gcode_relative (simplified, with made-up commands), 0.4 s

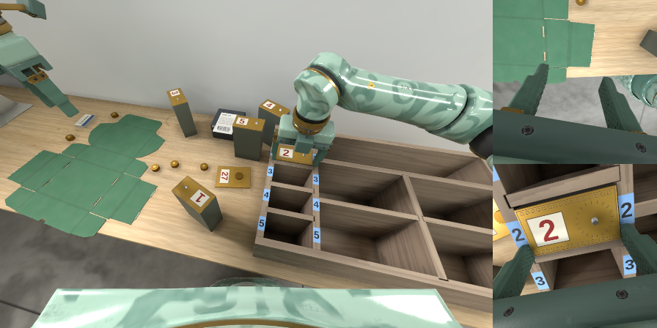R 433 -128 178, 2 -1 -100, -21 -98 0, 98. L 454 378 328, 0 -1 -100, -47 -88 1, 58. Base. Head 0 54. Camera 151 0 547, 58 0 -81, 0 -100 0

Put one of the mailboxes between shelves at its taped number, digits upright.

T1 G91 G1 X-0.2 Y0.2 Z-0.6 A0.0 B0.0 C0.0 S110.0
